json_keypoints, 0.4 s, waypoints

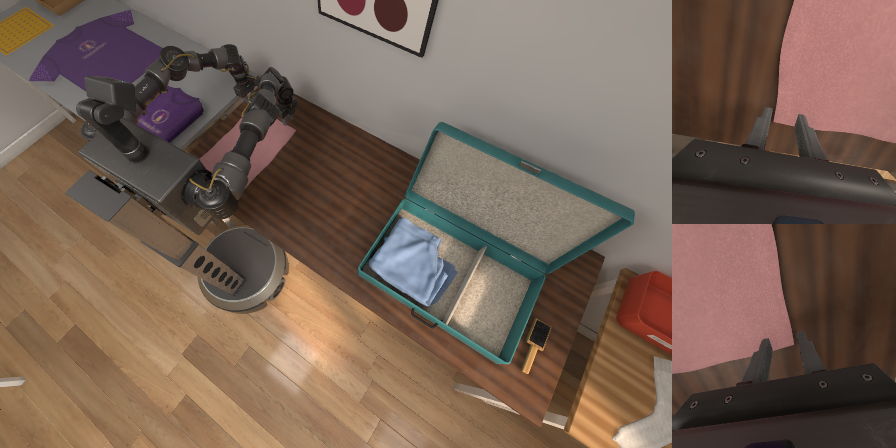R 671 -42 71, 1 10 -100, 100 -7 0, 35. L 680 187 70, -1 -10 -100, -100 7 0, 34. Base. Camera -114 -833 1261, 33 23 -92, 51 -86 -3
{"right": {"points": [670.2, -54.1, 190.2, 643.1, -40.4, 70.8, 698.5, -44.2, 70.8]}, "left": {"points": [680.5, 198.3, 189.5, 652.7, 188.6, 70.1, 706.3, 185.0, 70.1]}, "base": [0.0, 0.0, 0.000]}

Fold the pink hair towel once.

{"right": {"points": [667.2, -52.2, 136.5, 640.8, -41.6, 16.7, 696.2, -45.4, 17.0]}, "left": {"points": [678.3, 199.1, 135.3, 651.2, 192.5, 15.6, 704.8, 189.0, 15.7]}}
